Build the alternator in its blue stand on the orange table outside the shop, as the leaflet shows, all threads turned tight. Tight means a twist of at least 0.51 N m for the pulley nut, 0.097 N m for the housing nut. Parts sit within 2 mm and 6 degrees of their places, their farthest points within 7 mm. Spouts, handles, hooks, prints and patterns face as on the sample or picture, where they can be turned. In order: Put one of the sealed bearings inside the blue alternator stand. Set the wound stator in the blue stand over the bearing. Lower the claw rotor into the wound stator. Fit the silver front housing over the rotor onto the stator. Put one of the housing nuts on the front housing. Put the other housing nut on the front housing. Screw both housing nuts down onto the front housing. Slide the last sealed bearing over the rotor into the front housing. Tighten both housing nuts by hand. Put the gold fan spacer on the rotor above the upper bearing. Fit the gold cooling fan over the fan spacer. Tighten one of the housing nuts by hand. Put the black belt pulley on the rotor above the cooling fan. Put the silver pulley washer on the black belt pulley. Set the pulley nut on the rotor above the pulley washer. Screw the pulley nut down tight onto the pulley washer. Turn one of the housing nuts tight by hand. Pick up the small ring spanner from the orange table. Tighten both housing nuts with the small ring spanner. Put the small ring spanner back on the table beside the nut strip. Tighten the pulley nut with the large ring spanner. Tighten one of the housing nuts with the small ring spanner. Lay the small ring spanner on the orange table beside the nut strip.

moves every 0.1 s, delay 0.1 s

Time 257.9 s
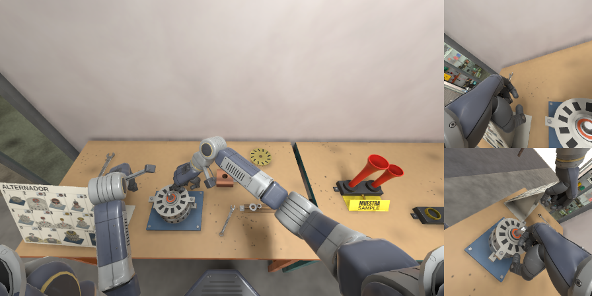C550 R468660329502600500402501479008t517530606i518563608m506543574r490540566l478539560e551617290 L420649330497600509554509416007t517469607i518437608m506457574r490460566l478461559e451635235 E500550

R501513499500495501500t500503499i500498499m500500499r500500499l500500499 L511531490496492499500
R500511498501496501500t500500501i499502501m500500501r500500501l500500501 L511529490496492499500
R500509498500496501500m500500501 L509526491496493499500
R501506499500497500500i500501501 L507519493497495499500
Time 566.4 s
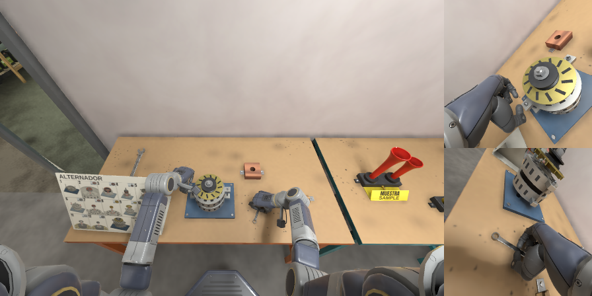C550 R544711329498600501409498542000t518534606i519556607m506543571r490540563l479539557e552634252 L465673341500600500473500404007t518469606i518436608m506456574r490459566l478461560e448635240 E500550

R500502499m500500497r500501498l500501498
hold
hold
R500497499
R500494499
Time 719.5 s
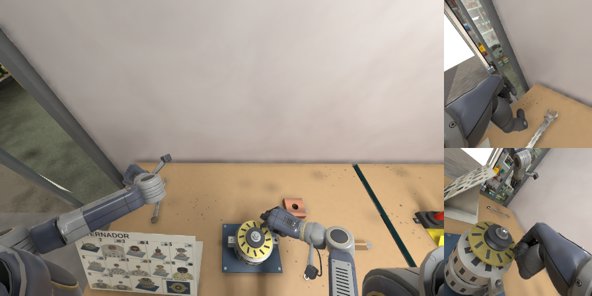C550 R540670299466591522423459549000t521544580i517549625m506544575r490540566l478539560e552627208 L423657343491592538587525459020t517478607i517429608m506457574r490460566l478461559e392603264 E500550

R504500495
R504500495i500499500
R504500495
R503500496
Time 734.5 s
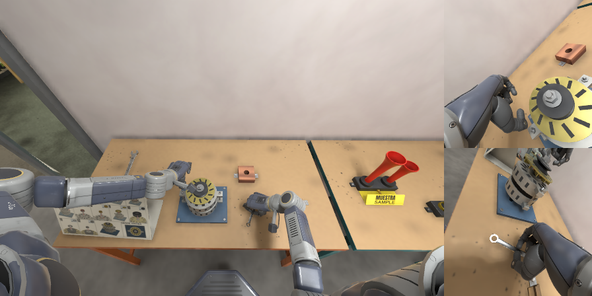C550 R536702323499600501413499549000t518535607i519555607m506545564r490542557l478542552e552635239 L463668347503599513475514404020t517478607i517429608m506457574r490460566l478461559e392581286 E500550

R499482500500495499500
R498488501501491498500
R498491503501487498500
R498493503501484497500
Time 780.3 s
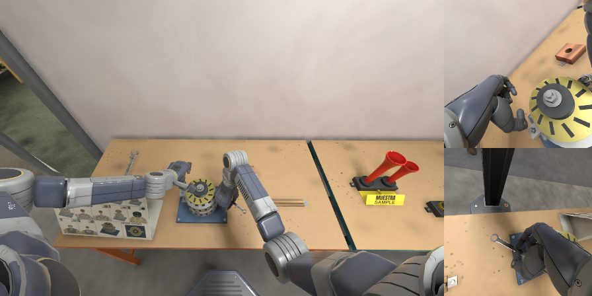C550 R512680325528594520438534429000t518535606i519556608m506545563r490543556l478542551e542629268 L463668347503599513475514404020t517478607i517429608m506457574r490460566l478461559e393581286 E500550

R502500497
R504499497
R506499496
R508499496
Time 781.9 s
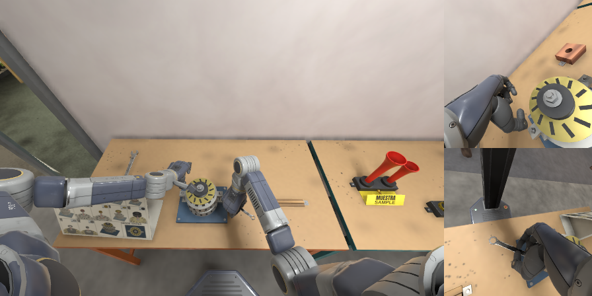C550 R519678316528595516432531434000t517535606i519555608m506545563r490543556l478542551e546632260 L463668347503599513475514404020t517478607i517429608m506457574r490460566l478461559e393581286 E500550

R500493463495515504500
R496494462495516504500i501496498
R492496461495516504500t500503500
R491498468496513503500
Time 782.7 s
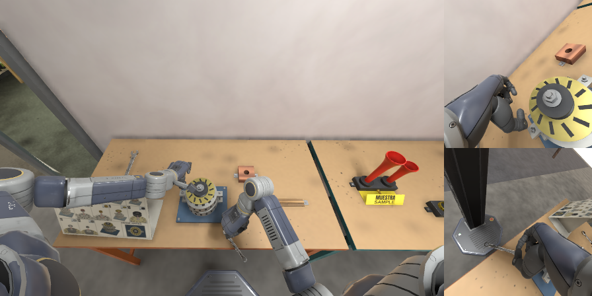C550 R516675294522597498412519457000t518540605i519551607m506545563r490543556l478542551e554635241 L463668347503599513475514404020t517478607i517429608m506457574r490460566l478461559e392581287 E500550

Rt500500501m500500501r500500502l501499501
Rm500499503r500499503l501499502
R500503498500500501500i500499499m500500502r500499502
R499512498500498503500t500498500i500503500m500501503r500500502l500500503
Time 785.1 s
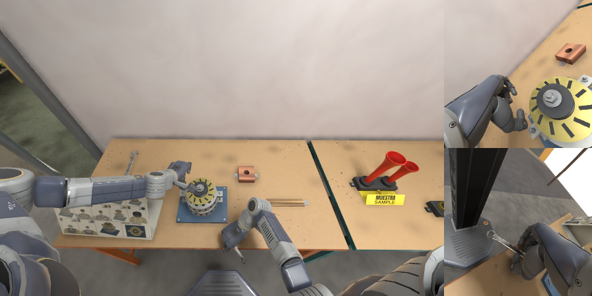C550 R513710291498600499418498443009t517530606i518564608m507544574r490540566l479539559e553635241 L463668347503599513475514404020t517478607i517429608m506457574r490460566l478461559e393581286 E500550

R500500499
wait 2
R501500499
R501501499500501500500
hold
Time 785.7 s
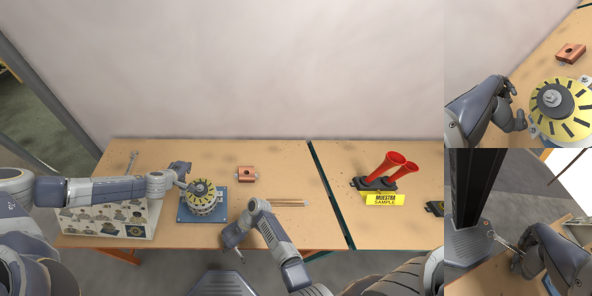C550 R513710291498600499418498443009t517530606i518564608m507544574r490540566l479539559e553635241 L463668347503599513475514404020t517478607i517429608m506457574r490460566l478461559e393581286 E500550

R501501499500500500500
hold
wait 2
Rt500505500i500495500
R500500499
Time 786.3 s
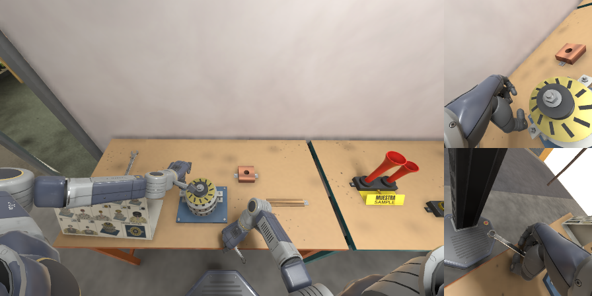C550 R513711291499600499418498443009t517530606i518564608m507544574r490540566l479539559e553635241 L463668347503599513475514404020t517478607i517429608m506457574r490460566l478461559e393581286 E500550

Ri500495500
Ri500495500
Rt500501500i500495500
Rt500502500i501495500
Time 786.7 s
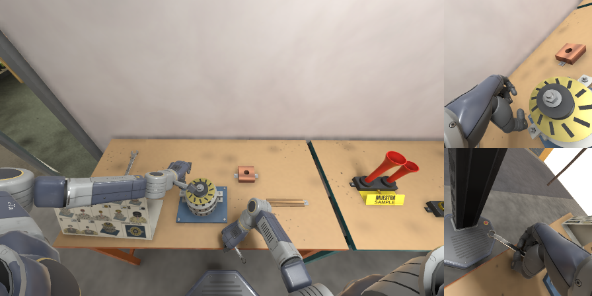C550 R513711291499600499418498443001t517535607i518558608m507544574r490540566l479539559e553635242 L463668347503599513475514404020t517478607i517429608m506457574r490460566l478461559e393581286 E500550

Rt500499499i500499499
R501501499t501502498i501497498m500500499r500500499l500500499
Rm500500497r500500497l500500498
Rt500504498i500497498l500500497
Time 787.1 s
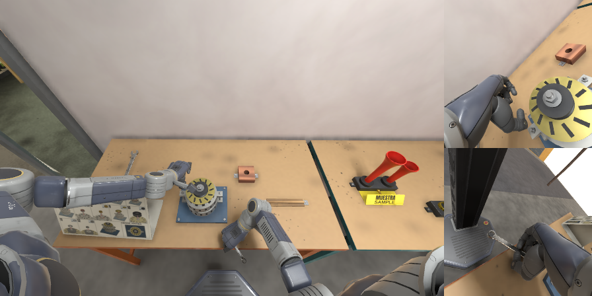C550 R513711291499600499418498443001t518534606i519556608m507544573r490540565l479539559e553635242 L463668347503599513475514404020t517478607i517429608m506457574r490460566l478461559e393581286 E500550

Rm500500497r500500497
Ri501496498m500500497r500500497l501501498
Rm500500497l501501498
R501499500
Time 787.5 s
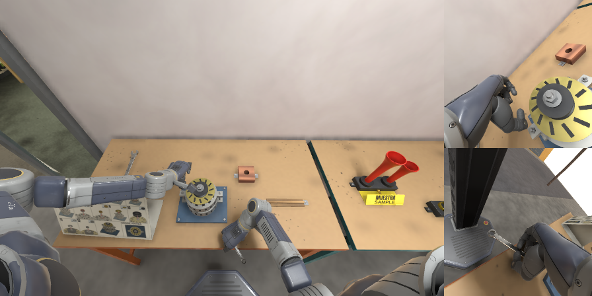C550 R513711291499600499418498443001t518534606i519556607m507544569r490540561l479539555e553635242 L463668347503599513475514404020t517478607i517429608m506457574r490460566l478461559e393581286 E500550

Rm500500498r500501499l500501499
R500498503
R500496506t500505498i500495498m500501498r500501498l500501498
R500494508
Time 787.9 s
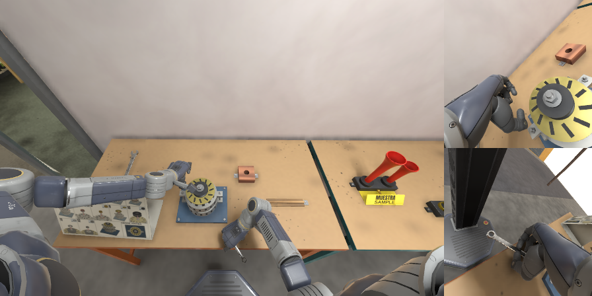C550 R513710292499600499418498443001t518534606i519556608m507544567r490541560l479541554e553635242 L463668347503599513475514404020t517478607i517429608m506457574r490460566l478461559e392581286 E500550

R501492509t500506498i501494497m500500497r500501498l500501498
R501490508
R500487505m500501498r500501498l500501499
R500488502
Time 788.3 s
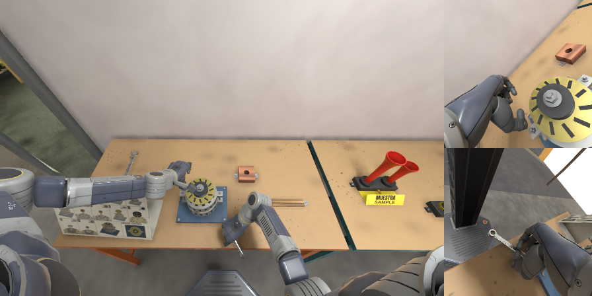C550 R513707296499600499418498443000t518535606i519556608m507544564r490542557l478542552e552635245 L463668347503599513475514404020t517478607i517429608m506457574r490460566l478461559e393581286 E500550

hold
hold
hold
R504499502500504500500
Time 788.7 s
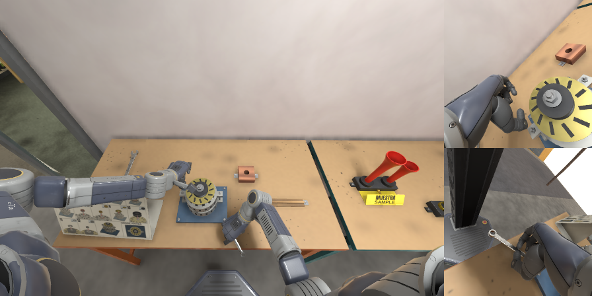C550 R513705296499600499418498443001t518535607i519556608m507545563r490543556l478542551e552635245 L463668347503599513475514404020t517478607i517429608m506457574r490460566l478461559e392581286 E500550

R508498505500509500500
R511499507500513500500
R513499508500515500500
R513499508500516500500
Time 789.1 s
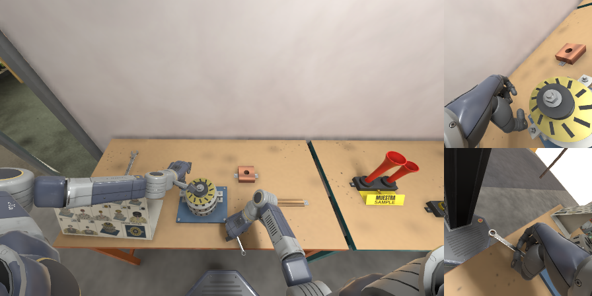C550 R516704299499600499410498456001t518535607i519556608m507545563r490543556l478542551e552635243 L463668347503599513475514404020t517478607i517429608m506457574r490460566l478461559e393581286 E500550

R513499508500516500500
R512499510501516500500
R511500511501515500500
R510500513500515500500
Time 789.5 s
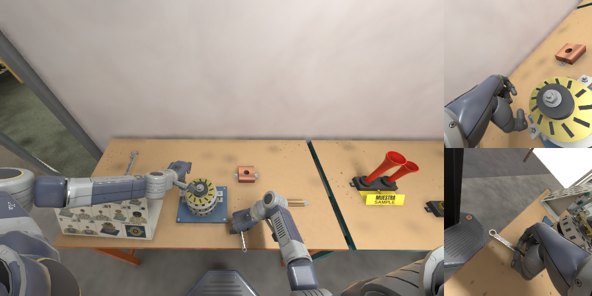C550 R521704304498600500402498479001t518535607i519556608m507545563r490543556l478542551e553635240 L463668347503599513475514404020t517478607i517429608m506457574r490460566l478461559e392581286 E500550

R509500514500515500500
R508501515500514499500
R508501514500514499500
R509501515501515500500
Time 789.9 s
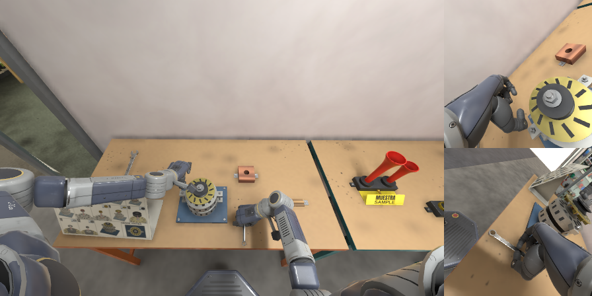C550 R525705310499600500400499501001t518535607i519556608m507545563r490543556l478542551e553635240 L463668347503599513475514404020t517478607i517429608m506457574r490460566l478461559e392581286 E500550

R509501514501515500500
R507501512500513500500
R506502511500511500500
R504504507500507500500
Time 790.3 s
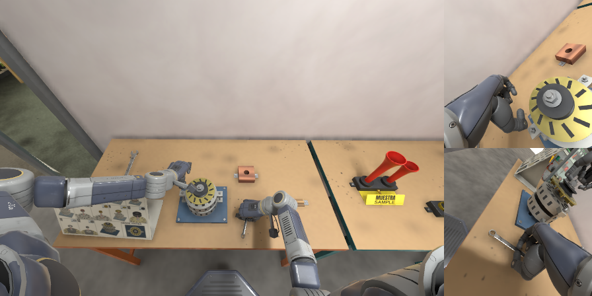C550 R528705316499600500402499521001t518535607i519556608m507545563r490543556l478542551e552635241 L463668347503599513475514404020t517478607i517429608m506457574r490460566l478461559e392581286 E500550

R503505503501504500500
R501506501
R500507499500500500500
R500507499
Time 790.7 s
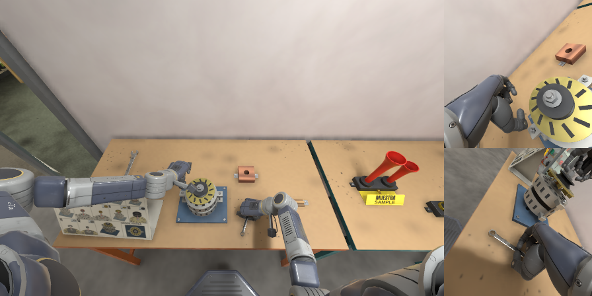C550 R529708318499600500404499527001t518535607i519556608m507545563r490543556l478542551e552635241 L463668347503599513475514404020t517478607i517429608m506457574r490460566l478461559e392581286 E500550

R501505499
hold
R500500499
hold
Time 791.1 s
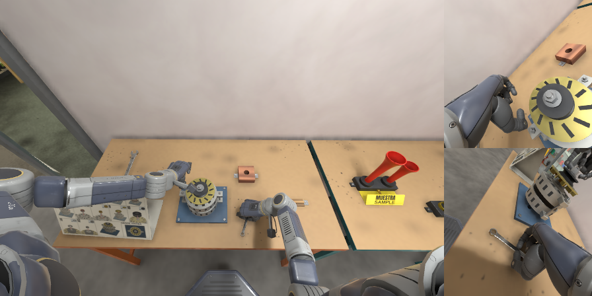C550 R529710318499600500404499527001t518535607i519556608m507545563r490543556l478542551e552635242 L463668347503599513475514404020t517478607i517429608m506457574r490460566l478461559e392581286 E500550

hold
Rt500502499i501497498
Rt500500499i500499500
Rt500498500i500502500
Rt500497501i499503500
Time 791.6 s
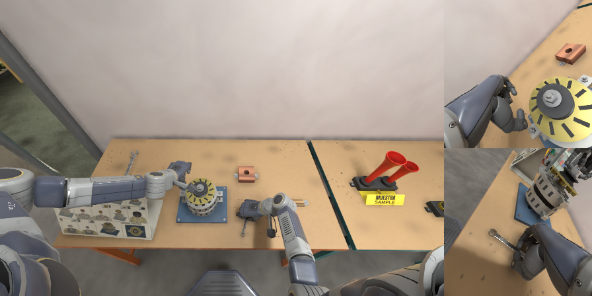C550 R529710318499600500404499526002t518534606i519556608m507545563r490543556l478542551e552635243 L463668347503599513475514404020t517478607i517429608m506457574r490460566l478461559e392581286 E500550

Rt500496500i499505500
Rt500495500i499508500m500499505r500499502l500498503
R500499497t500497500m500500506r500498506l500499503
R499498495t500499500m500500506r500500505l500499504
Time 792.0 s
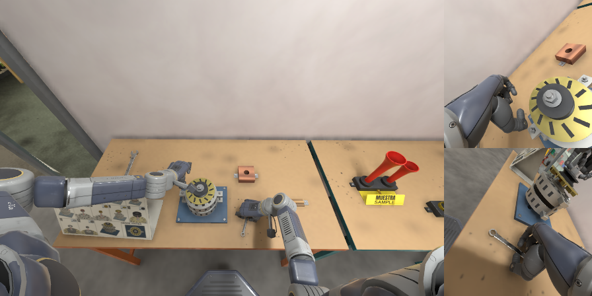C550 R529710318499600500404499526010t518529607i518563608m507545566r490542558l478541553e552635242 L463668347503599513475514404020t517478607i517429608m506457574r490460566l478461559e392581286 E500550

R499499493m499499505r500499503l500500503
R499500493m499499504r500500502
Rm500499503r500500502l500500502
Rr500500502
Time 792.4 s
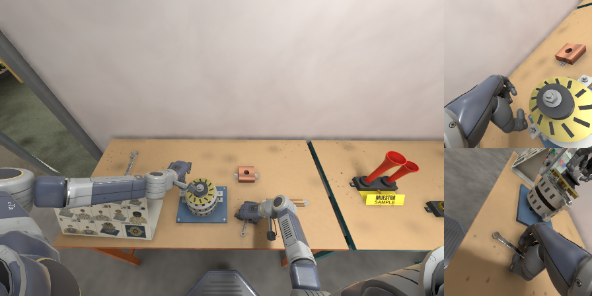C550 R528710316499600500404499526011t518529607i518566608m506544573r490541563l478541557e553635240 L463668347503599513475514404020t517478607i517429608m506457574r490460566l478461559e392581286 E500550

Rm500500501r500500502
Rm500500501r500499502l501499502
R501500499500501500500
R500501499500505500500
R500503500501508501500
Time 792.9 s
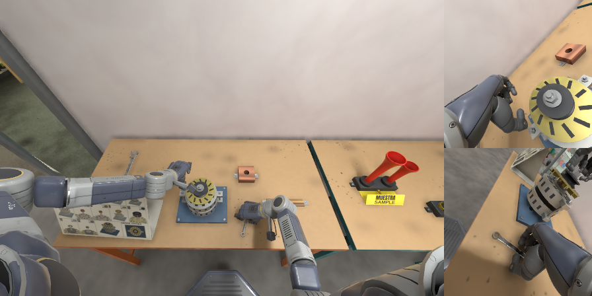C550 R528710316499600500404499528011t518529607i518566608m506543574r490540566l479540559e553635240 L463668347503599513475514404020t517478607i517429608m506457574r490460566l478461559e392581286 E500550

R500503500
R500503499500502500500
R500503499i500499500
hold
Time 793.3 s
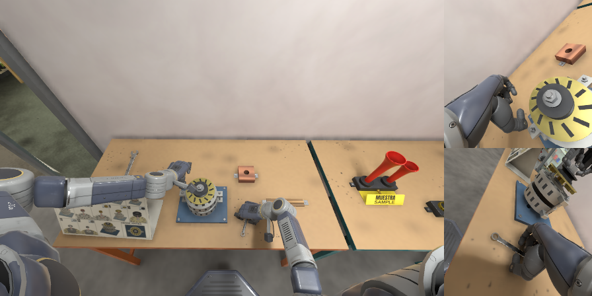C550 R528711316498600501406498534011t518529606i518565608m506543574r490540566l479539559e553635239 L463668347503599513475514404020t517478607i517429608m506457574r490460566l478461559e392581287 E500550

Rt499500500
hold
R501502498
Ri499500500
Rt500504501i500496501
hold
Rt500504500i500495500
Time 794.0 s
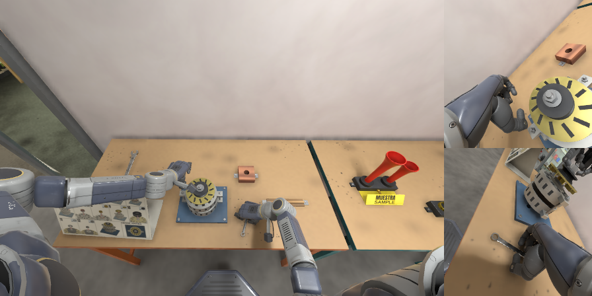C550 R528711316498600501406498534008t517530606i518563608m506543574r490540566l479539559e553635238 L463668347503599513475514404020t517478607i517429608m506457574r490460566l478461559e393582287 E500550

R501501498t500503500i500495500
Ri500495500
R501501499t500502500i500495500
Rt500503500i500495500
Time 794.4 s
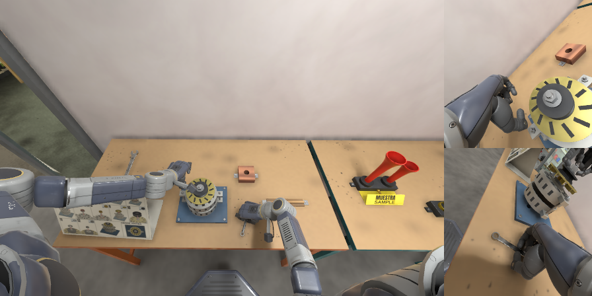C550 R528711316498600501406498534001t517534606i518557608m506543574r490540566l479539559e553635238 L463668347503599513475514404020t517478607i517429608m506457574r490460566l478461559e393581286 E500550

Rt500500499i500499499
Rt501502498i501498498m500500498r500500498l500500498
Rm500500497r500500497
Rt501504499i501497499m500500497l501500497
Rt500503499i500496499m500500497r500500497
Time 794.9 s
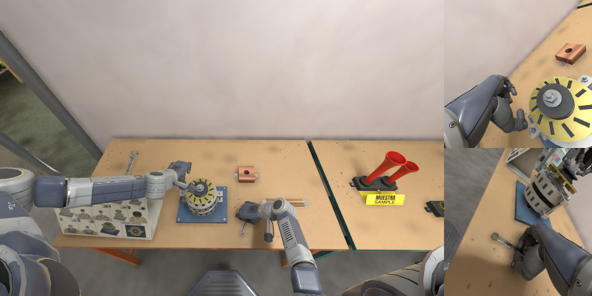C550 R528711316498600501406498534001t518534605i519557607m506543572r490540564l479540558e553635238 L463668347503599513475514404020t517478607i517429608m506457574r490460566l478461559e392581286 E500550

Rm500500497l500500498
Rm500500497r500501498l500500498
R501498499
R501495499
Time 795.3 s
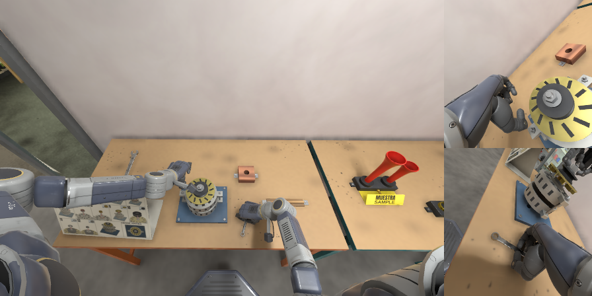C550 R528711316498600501406498534000t517534606i519556607m506544569r491540561l479540555e553635239 L463668347503599513475514404020t517478607i517429608m506457574r490460566l478461559e393581286 E500550

R500490499i501496498m500501499r499501499l500501499
R500486499
R500483499
R500483499
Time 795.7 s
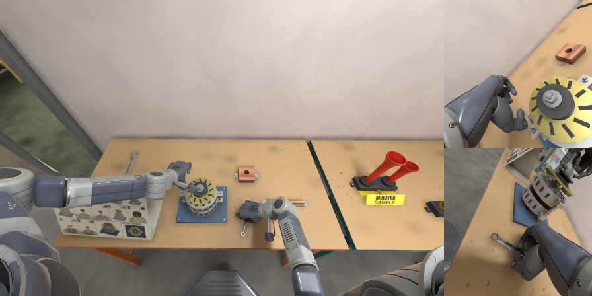C550 R528707316498600501406498534001t518535606i519556608m507544567r490541560l478540554e553635237 L463668347503599513475514404020t517478607i517429608m506457574r490460566l478461559e392581286 E500550

R500489499
hold
hold
hold
hold
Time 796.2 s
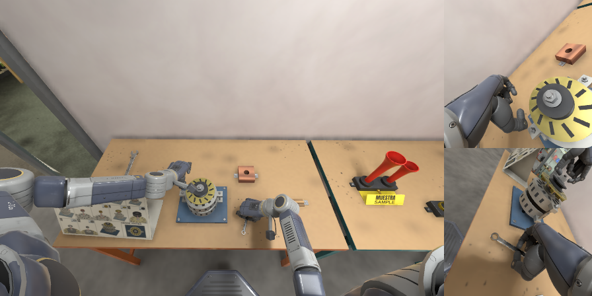C550 R528703316498600501406498534001t518534606i519556608m507544567r490541560l478541554e554635236 L463668347503599513475514404020t517478607i517429608m506457574r490460566l478461559e392581286 E500550

L501485499
L502471498
L507464493502502500500e495473504
L514466487504505500500e495480501
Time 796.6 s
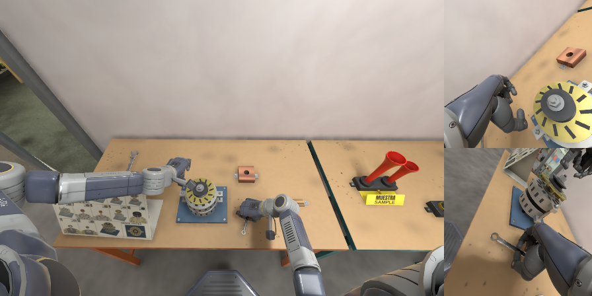C550 R528703316498600501406498534001t518534606i519556608m507544567r490541560l478541554e554635236 L464660346503599514475514404020t517478607i517429608m506457574r490460566l478461559e391577287 E500550

L521478481507510500500
R501498499 L527491476509514499500
R501492499 L530498472510516499500
R502486500500500501500 L532500470511516499500
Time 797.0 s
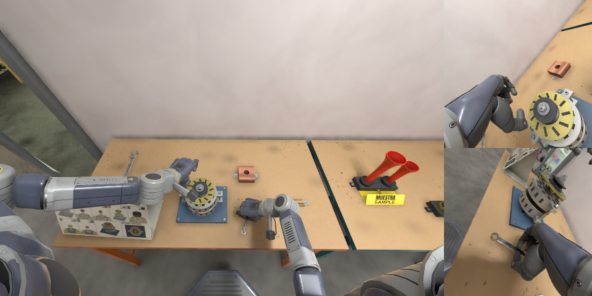C550 R528702316498600501406498534001t518534606i519556608m507544567r490541560l478541554e554635236 L473652338507597524460525412020t517478607i517429608m506457574r490460566l478461559e389576285 E500550

R503487501501499504500 L533500470511516498500e502527488
R504491501502498508500 L533501471511516499500
R506493502503497513500 L533502471510515499500
R507493503503496517500 L532503472510515499500
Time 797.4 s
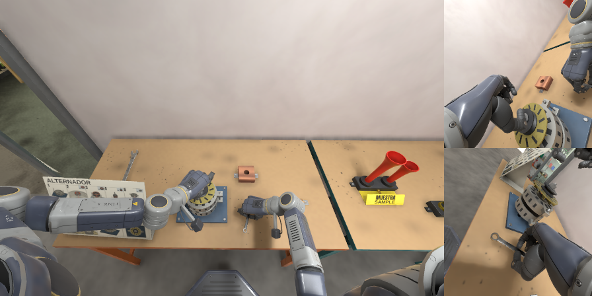C550 R529697317490599502406490532001t518534606i519556608m507544567r490541560l478541554e553635236 L488652327516592537441538429020t517478607i517429608m506457574r490460566l478461559e390587280 E500550

R508492503503496518500 L531505474511516499500
R508491503504496518500 L530508476511516499500e509522491
R508491503504496518500t501505498i501495497m500500499r500501499l500500499 L529511478511516499500e511521492
R507491503504496518500i501494497m500500498r500501498 L530514480510516498500e512523490
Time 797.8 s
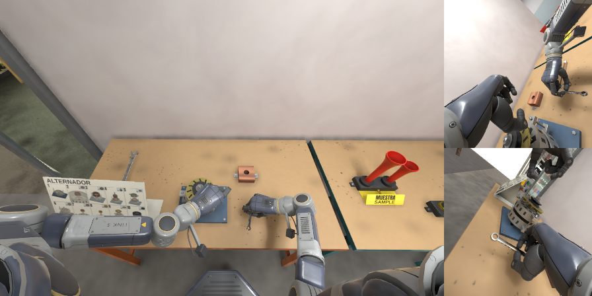C550 R531694319463593506411463525001t518534606i519556608m507544567r490542560l478541554e552635243 L501655316527585546428549451020t517478607i517429608m506457574r490460566l478461559e393598275 E500550

R507492504503495518500m500500497r500501498l500501498 L529518483510516498500e514525489
R508492504503495518500 L528521484511516499500e516523492
R508492504504496518500m500500498r500501498 L528525487511516499500e520518502
R507492503504496517500 L527528489511516499500
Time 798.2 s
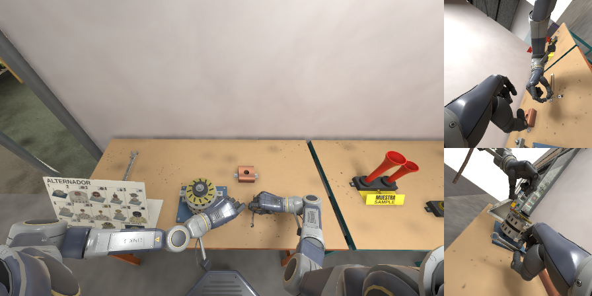C550 R534690321439579508423439517001t518534607i519555607m507545564r490543557l478542552e552634256 L514663310540576551420556478020t517478607i517429608m506457574r490460566l478461559e399608271 E500550

R505493503502497514500 L526529490511516499500
R503495502501497509500 L525527491510515499500
R501498500501498505500 L521521492508512499500
L514514493506509499500
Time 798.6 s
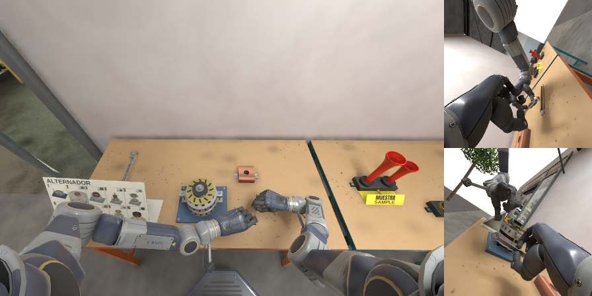C550 R535687322425566507435425511001t518534607i519555607m507545563r490543556l478542551e558630267 L525676306552568551419558505020t517478607i517429608m506457574r490460566l478461559e411611281 E500550

R500499498 L507507495
hold
hold
hold
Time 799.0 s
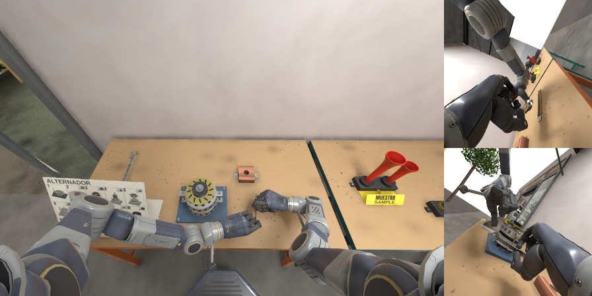C550 R535687322425565507436424511001t518534607i519555607m507545563r490543556l478542551e559630269 L529678305555566551420559512020t517478607i517429608m506457574r490460566l478461559e418612286 E500550

hold
hold
hold
R499499499
hold
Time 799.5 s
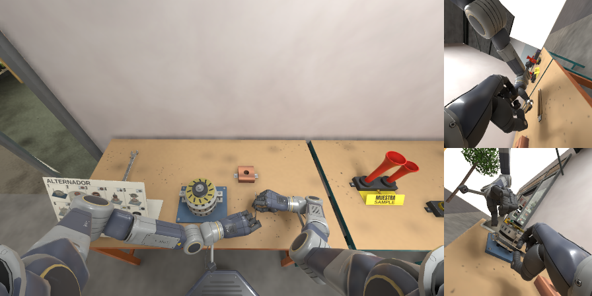C550 R535687322425565507435424511001t518534607i519555607m507545563r490543556l478542551e559630268 L528678305555566551420558511020t517478607i517429608m506457574r490460566l478461559e418612286 E500550

hold
hold
Lt500500501i500499502
Rt500506497i500497499l500500499 Lt500505508i498492510
Rt500505497i500498499m500500501r500499501l501500500 Lt502517516i498479516
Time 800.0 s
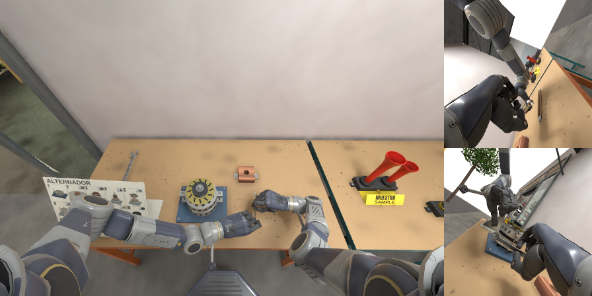C550 R535687322425565507435424511001t518534607i519554607m507545563r490543556l478542551e559630268 L528678305555566551420558511021t517478608i517428610m506457574r490460566l478461559e418612286 E500550

Lt499528515i499473513
Rm500500502r500499502l501499502 Lt500527507i500480505
Lt498515500i501489499
Lt498507498
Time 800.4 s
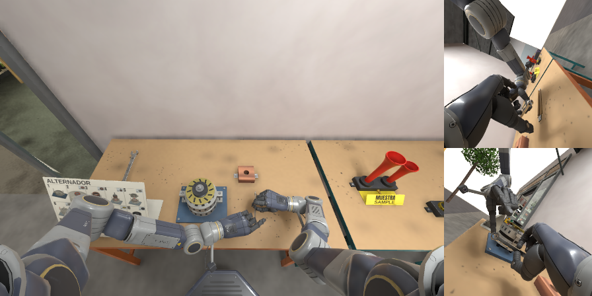C550 R535687322425565507435424511001t518534607i519555607m507544565r490542558l479541552e559630269 L528678305555566551420558511066t517508624i515398625m506457574r490460566l478461559e418612286 E500550

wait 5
Rm500500501l500500501
hold
hold
hold
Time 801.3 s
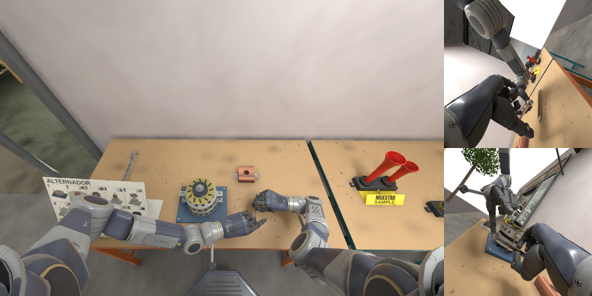C550 R535687322425565507435424511001t518534607i519555607m507544566r490542559l478541554e559630269 L528678305555566551420558511071t515513623i515396624m506457574r490460566l478461559e418612286 E500550

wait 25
Rt499505497i500498500
hold
hold
hold
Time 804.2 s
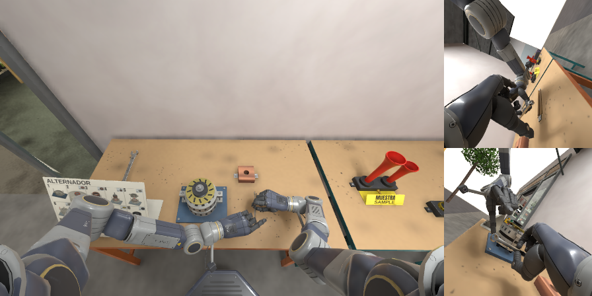C550 R535687322425565507435424511001t517534606i519556608m507544566r490542559l478541554e559630269 L528678305555566551420558511071t515513623i515396624m506457574r490460566l478461559e418612286 E500550

hold
Rt501506497i501496498
hold
Rt501506497i501495497l500500499 Lt500497501i500501500
